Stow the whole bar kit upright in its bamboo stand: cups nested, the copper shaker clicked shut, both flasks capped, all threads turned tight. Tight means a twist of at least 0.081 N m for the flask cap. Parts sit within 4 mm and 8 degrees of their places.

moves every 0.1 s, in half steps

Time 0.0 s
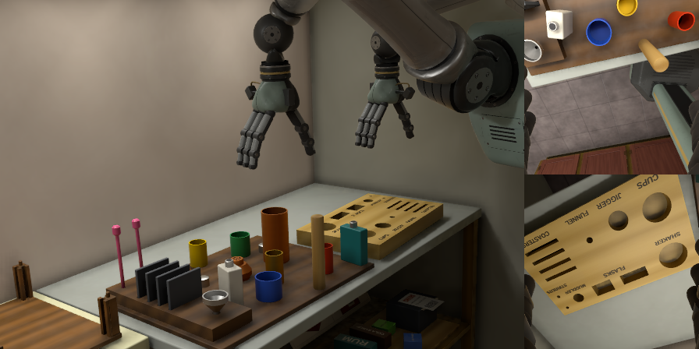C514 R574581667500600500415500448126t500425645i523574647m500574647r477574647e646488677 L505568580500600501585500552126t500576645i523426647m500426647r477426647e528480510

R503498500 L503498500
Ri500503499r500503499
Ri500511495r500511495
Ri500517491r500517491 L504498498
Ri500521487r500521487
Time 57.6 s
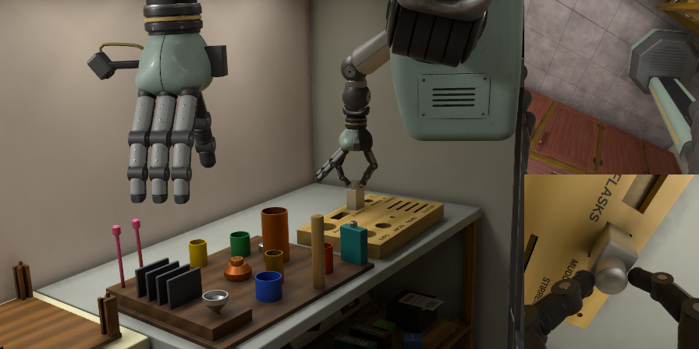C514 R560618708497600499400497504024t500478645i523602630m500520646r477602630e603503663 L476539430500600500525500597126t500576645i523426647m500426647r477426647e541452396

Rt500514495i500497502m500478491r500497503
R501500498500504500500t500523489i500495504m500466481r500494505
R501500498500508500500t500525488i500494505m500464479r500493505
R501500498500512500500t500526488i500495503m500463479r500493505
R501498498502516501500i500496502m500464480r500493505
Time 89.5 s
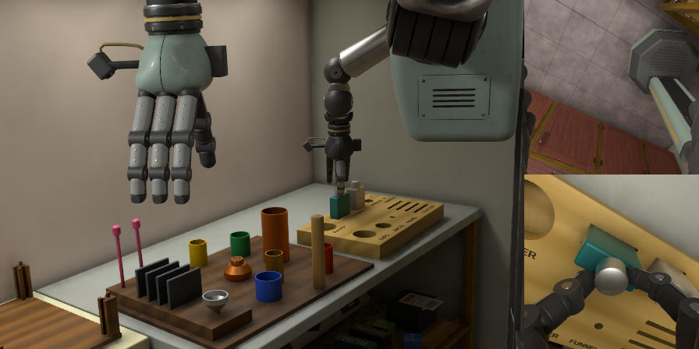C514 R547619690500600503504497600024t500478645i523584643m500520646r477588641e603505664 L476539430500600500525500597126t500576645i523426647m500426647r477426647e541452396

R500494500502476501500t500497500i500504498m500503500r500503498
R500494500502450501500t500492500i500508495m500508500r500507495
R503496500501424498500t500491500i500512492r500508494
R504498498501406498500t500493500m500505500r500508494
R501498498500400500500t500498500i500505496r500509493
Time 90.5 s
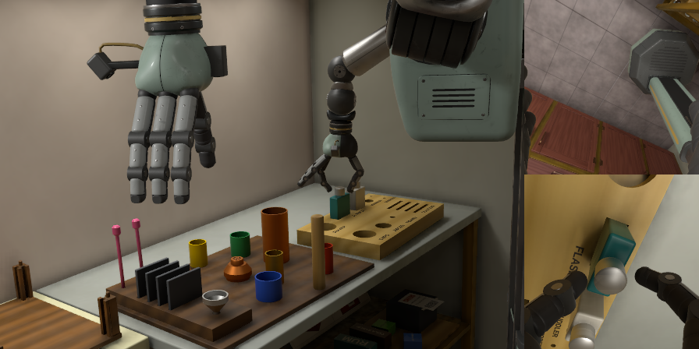C514 R547618691496600501401496511039t500470644i523602630m500527646r477602630e604503663 L476539430500600500525500597126t500576645i523426647m500426647r477426647e541452396

R501498498500400500500
R501500498500398500500
R502498497500400500500
R502498497502400501500
R501498498502398501500
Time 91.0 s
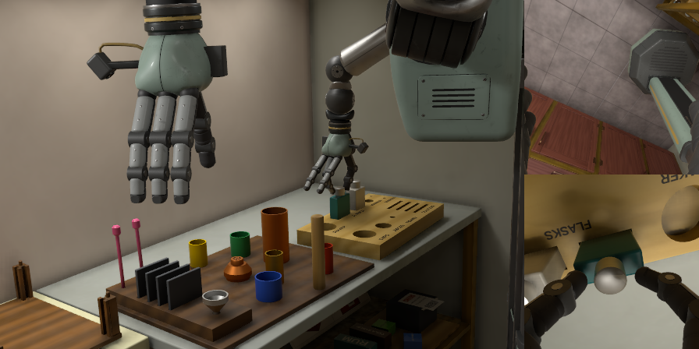C514 R547618690497600497434496425039t500470644i523603629m500527646r477603629e603504664 L476539430500600500525500597126t500576645i523426647m500426647r477426647e541452396

R503498500500400500500
R501498498500400500500
R502498497502398501500
R501498498502400501500
R503498500501400498500
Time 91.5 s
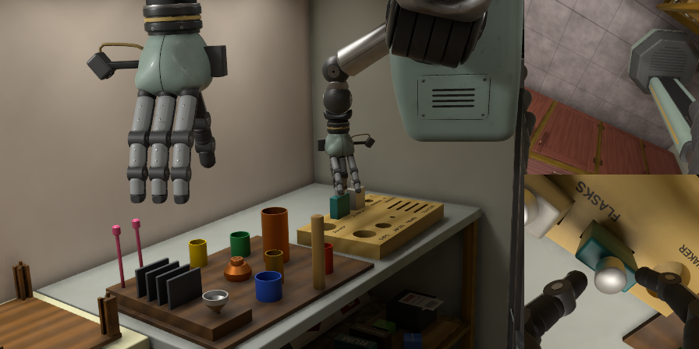C514 R547618691501600496522496403039t500470644i523603629m500527646r477603629e601505664 L476539430500600500525500597126t500576645i523426647m500426647r477426647e541452396

R501498498501398498500
R501498498502400501500
R502498497502398501500
R502498497500398500500
R503498500500400500500
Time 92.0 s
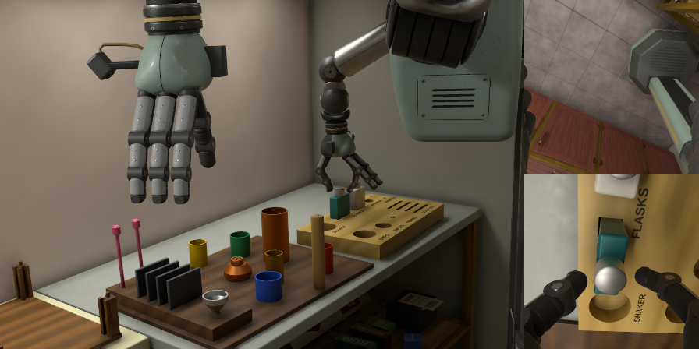C514 R547618690504600498593496463039t500470644i523603629m500527646r477603629e600505664 L476539430500600500525500597126t500576645i523426647m500426647r477426647e541452396

R502498501500404500500
R501498498502416501500
R502498497502436501500
R503498500500464500500
R501498498
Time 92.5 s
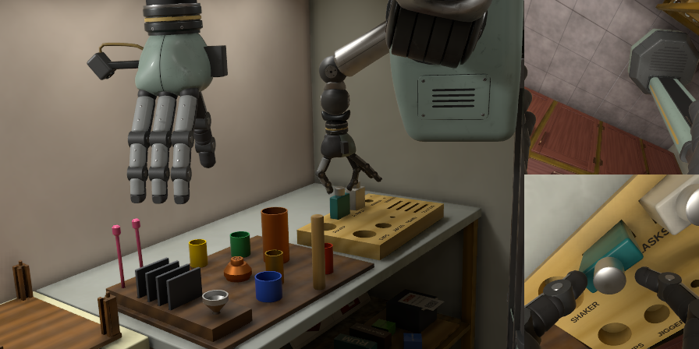C514 R547618691504600501596496528039t500470644i523602629m500527646r477603629e600505664 L476539430500600500525500597126t500576645i523426647m500426647r477426647e541452396

hold
hold
Rm500499500
R501498498500502500500t500504500m500495500
Rt500508500m500492500
Rt500511500m500489500
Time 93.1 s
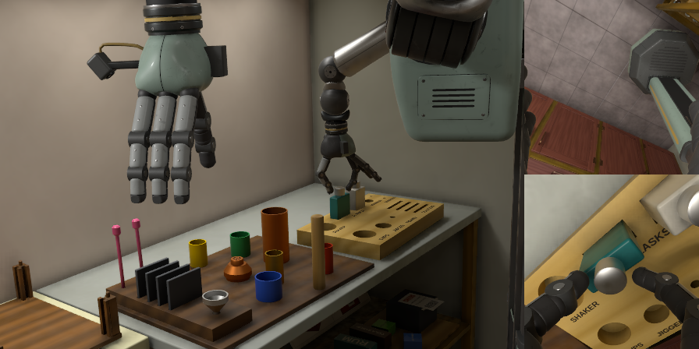C514 R547618691504600501596496528033t500473644i523602629m500523646r477603629e600505664 L476539430500600500525500597126t500576645i523426647m500426647r477426647e541452396

Rt500510500m500495500
Rt500504500m500495500
R501500498500504500500t500504499i500499501m500491497r500499501
R503502500500510500500t500513494i500495504m500476489r500495504
R503502500500530500500t500523489i500494505m500463479r500494505
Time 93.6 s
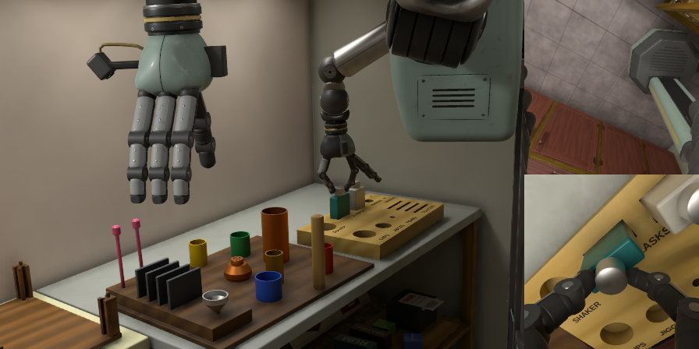C514 R547618691504600501597496525022t500479645i523601630m500518646r477602630e600505664 L476539430500600500525500597126t500576645i523426647m500426647r477426647e541452396

R501500498500554500500t500525488i500494505m500462478r500494505
R501498498500576500500t500525488i500494505r500494505
R501498498500592500500i500494505r500494505
R501498498500600500500i500493505r500493505
R501498498500602500500i500494504r500493504
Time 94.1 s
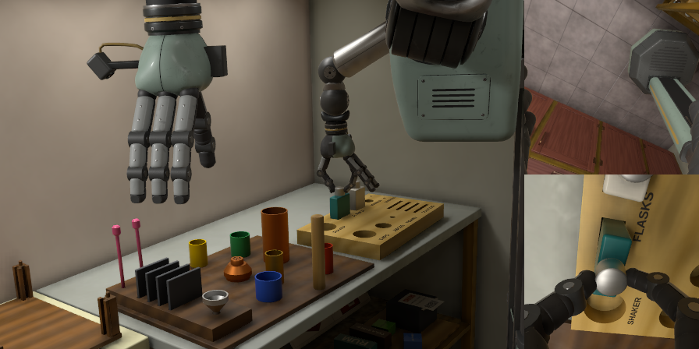C514 R547618691504600498588496453020t500480644i523592638m500517646r477592637e599505664 L476539430500600500525500597126t500576645i523426647m500426647r477426647e541452396

R501498498500600500500m500462479r500493504
R501498498500600500500i500496502r500493504
R501498498500600500500i500496502r500493504
R501498498500598500500i500496502r500493504
R501498498500584500500i500495502
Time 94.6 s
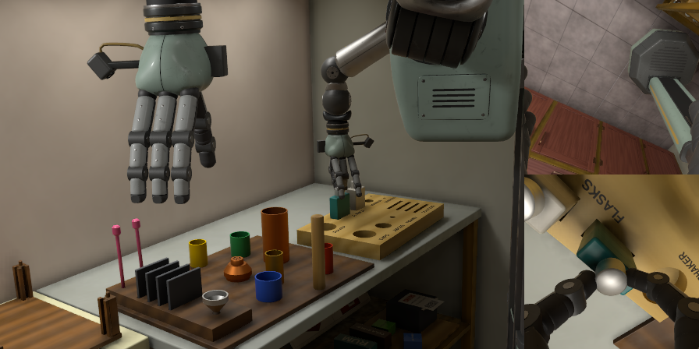C514 R547619691501600496513496401020t500480644i523585642m500517646r477582643e600505664 L476539430500600500525500597126t500576645i523426647m500426647r477426647e541452396

R501498498500568500500
R501498498500558500500i500495502
R501498498500554500500i500496502r500499500
R501498498500552500500
R501498498500554500500
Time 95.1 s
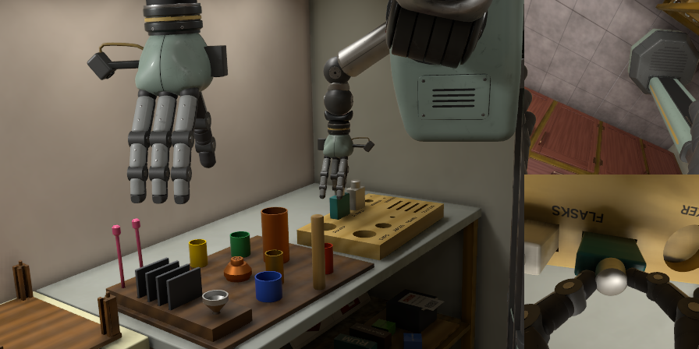C514 R547619691499600496457496410020t500480644i523579645m500517646r477578645e601504664 L476539430500600500525500597126t500576645i523426647m500426647r477426647e541452396

R501498498500552500500
R501498498500552500500
R501498498500552500500
R501498498500552500500
R501498498500552500500
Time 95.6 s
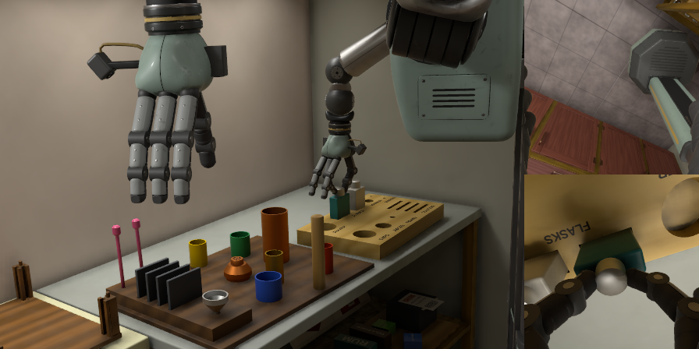C514 R547619691497600498419496441020t500480644i523578645m500517646r477578645e602503664 L476539430500600500525500597126t500576645i523426647m500426647r477426647e541452396

R501498498500552500500
R501498498500552500500
R501498498500550500500
R501498498502538501500
R501498498502526501500
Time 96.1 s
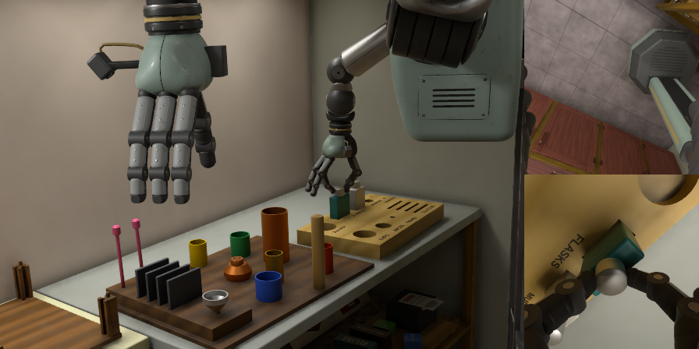C514 R547619691496600499402496483020t500480644i523578645m500517646r477578645e603502664 L476539430500600500525500597126t500576645i523426647m500426647r477426647e541452396

R502498497500518500500
R502498497500518500500
R501498498500518500500
R501498498500500500500
hold
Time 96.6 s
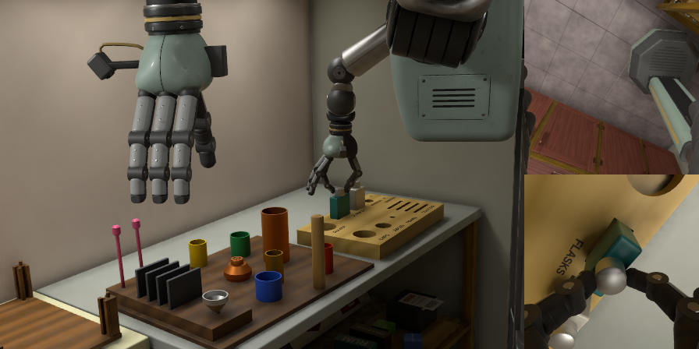C514 R547619691496600500400496494019t500480644i523578645m500517646r477578645e603502664 L476539430500600500525500597126t500576645i523426647m500426647r477426647e541452396

hold
hold
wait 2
R501498498500502500500
R501498498500506500500
R501498498500512500500
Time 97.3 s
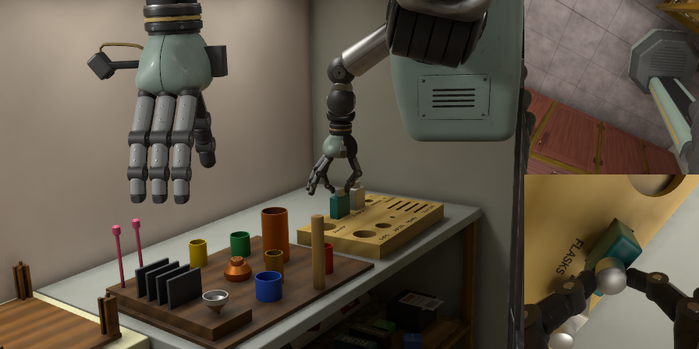C514 R547619691496600500400496496019t500480644i523578645m500517646r477578645e603502664 L476539430500600500525500597126t500576645i523426647m500426647r477426647e541452396

R501498498500516500500
R501498498500518500500
R501498498500496500500
hold
hold
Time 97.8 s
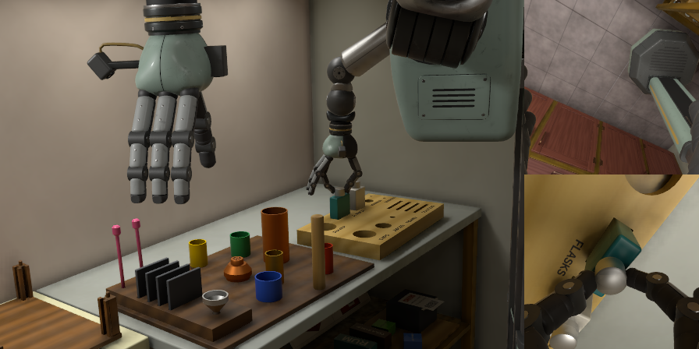C514 R547619691496600500400496499019t500480644i523578645m500517646r477578645e603502664 L476539430500600500525500597126t500576645i523426647m500426647r477426647e541452396

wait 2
Rt500515494m500476489r500499500
R501498498500502500500t500503499m500495499r500499500
Rt500499500m500500501r500501500
Rm500501500r500501500
R501496498t500499500
R501490498m500500499
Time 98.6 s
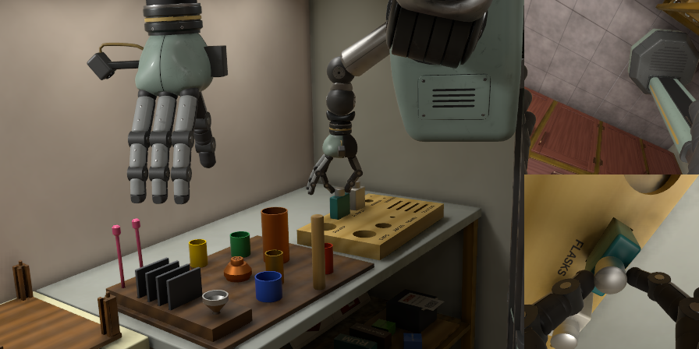C514 R547618691496600500400496500024t500477644i523578645m500519647r477579645e603502664 L476539430500600500525500597126t500576645i523426647m500426647r477426647e541452396

R501476498t500497499m500503499
R499462494500496500500t500497499m500504499
R485444483502492501500t500497500i500503499m500504500r500503499
R464436469502488501500i500513493m500504501r500513493
R440450450503482500500t500499501i500516491r500516490
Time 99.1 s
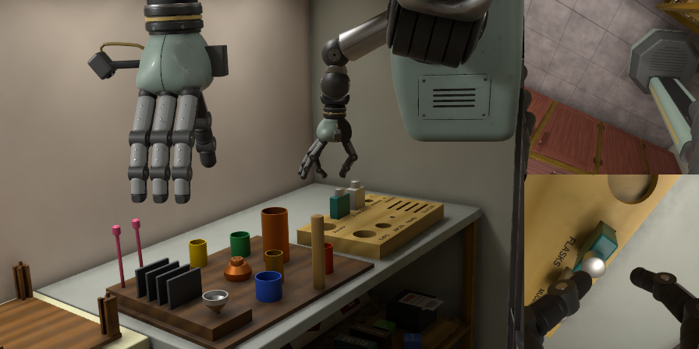C514 R541606686495600501400496492032t500474644i523585642m500524646r477586642e605498663 L476539430500600500525500597126t500576645i523426647m500426647r477426647e541452396

R425474437504476501500i500515491r500516489
R417486434504470501500i500513491r500512491
R417488434503468502500i500509493r500509493
R420488434503466502500
R423488433505464504500i500503497
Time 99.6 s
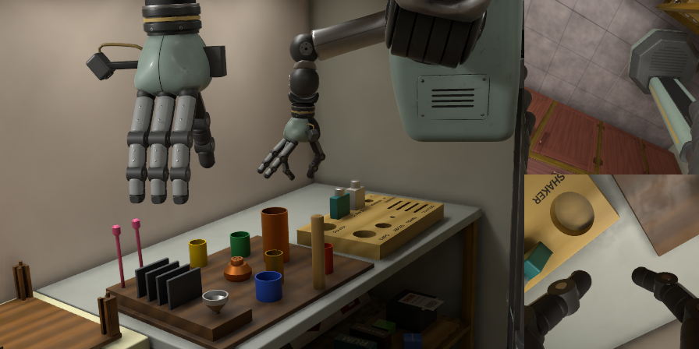C514 R518602668493600503407495463033t500474644i523601631m500525647r477602630e594508665 L476539430500600500525500597126t500576645i523426647m500426647r477426647e541452396

R425486437505466504500t500499500i500502498
R428488440503466502500
R429490441502466504500i500503497e436530497
R431492442503464505500e434514496
R434492445503464505500e435506495
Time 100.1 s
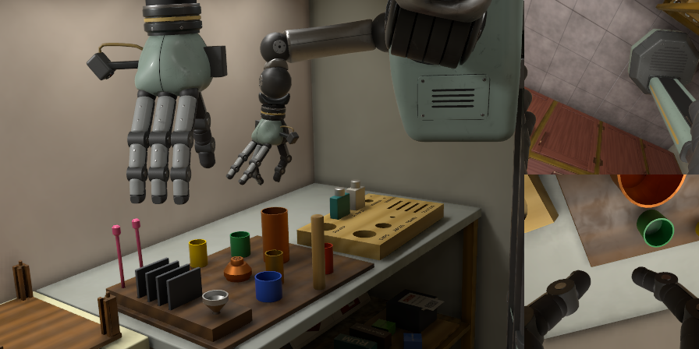C514 R497600652489599503425493434034t500473645i523600632m500525647r477602630e577516665 L476539430500600500525500597126t500576645i523426647m500426647r477426647e541452396

R434492445502466504500i500504497e434496493
R434492445502466504500e431490491
R434492445501466506500i500502498e435488489
R434494445501464506500e433492485
R433494447501464506500e435498482
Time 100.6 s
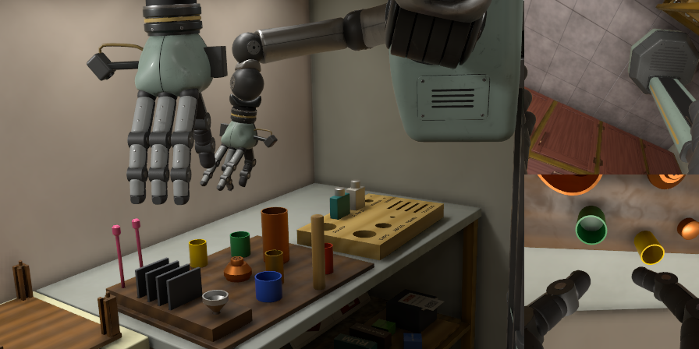C514 R478598637484599499451492413034t500473645i523602629m500525647r477602630e559514662 L476539430500600500525500597126t500576645i523426647m500426647r477426647e542452396

R433494447501466506500
R432496444501466506500
R429496441501464506500
R428496440501464506500
R425496440499466507500
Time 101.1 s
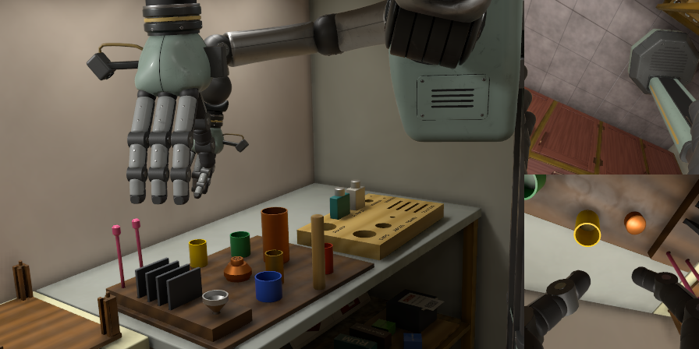C514 R458598622481598494483490402034t500473645i523602629m500525647r477602630e540516654 L476539430500600500525500597126t500576645i523426647m500426647r477426647e542452396

R422496438498466506500
R421496435499466504500
R419498435498468506500
R420500437498472506500
R428502440499474504500
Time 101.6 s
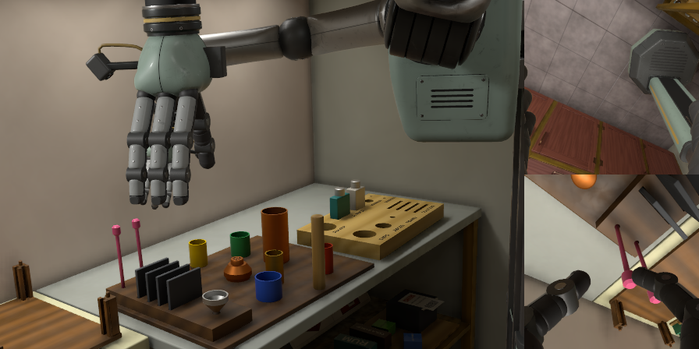C514 R435598604480597486514488402034t500473645i523602629m500525647r477602630e520516639 L476540430500600500525500597126t500576645i523426647m500426647r477426647e542452396

R445504454500482503500
R462508470500490503500
R483508486500494503500
R500502497499498502500
R505498504
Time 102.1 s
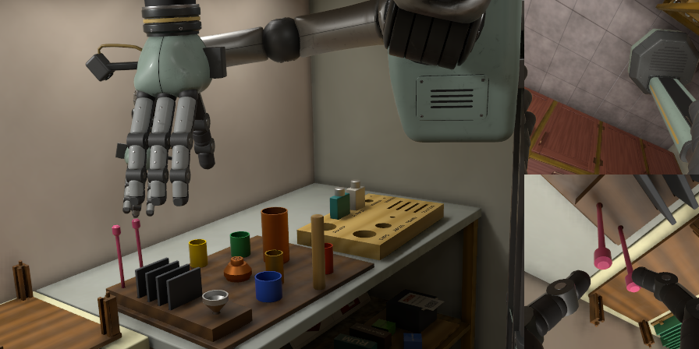C514 R428599598480597484521489403034t500473645i523602629m500525647r477602630e512516629 L476540430500600500525500597126t500576645i523426647m500426647r477426647e542452395

hold
R502502501t500501500m500498500
R499514502t500504500m500496500
R498528506501500498500t500506499i500499501m500490497r500499501
R499542504t500500501i500501500m500499500r500501499
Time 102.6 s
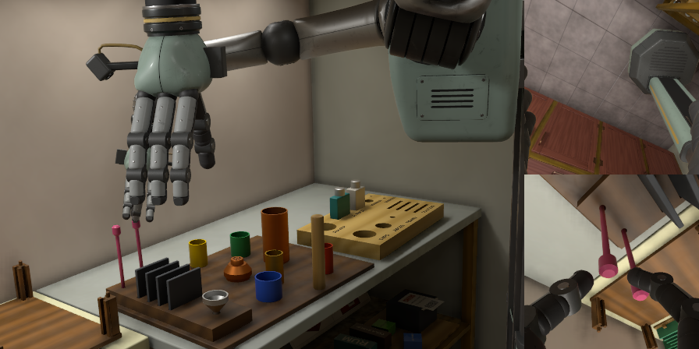C514 R427604599480597485521489403025t500476644i523602629m500519645r477602630e511518628 L476540430500600500525500597126t500576645i523426647m500426647r477426647e542452396

R502550501500500497500t500502500m500500501
R504554501t500506499i500498501m500491498r500499501
R504548501t500501500i500499500m500501500r500501500e492518481
R506538499i500502498
R504526501i500504496
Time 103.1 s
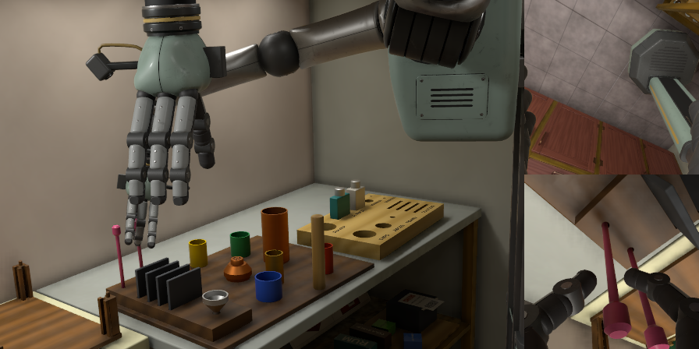C514 R427617598482597484521488403023t500478644i523599632m500519646r477602629e510523623 L476540430500600500525500597126t500576645i523426647m500426647r477426647e542452395

Ri500504496m500503501
R504502501i500504496
Ri500504496
Ri500504496
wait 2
R505498504
hold
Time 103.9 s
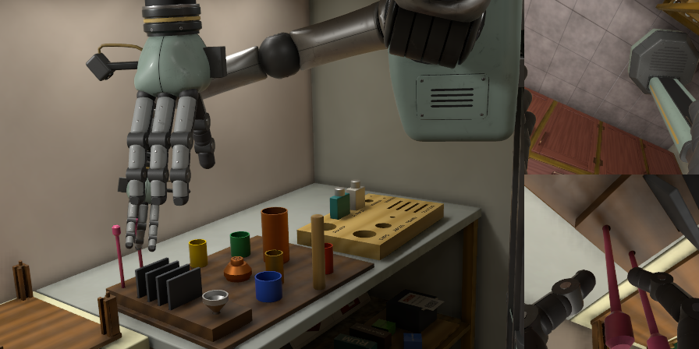C514 R427618599481597484521488403026t500477645i523599632m500521647r477602630e510524623 L476540430500600500525500597126t500576645i523426647m500426647r477426647e542452395

Ri500504496
hold
R504500501
Ri500504496
Rt500503500m500497500
Rt500504500m500495500
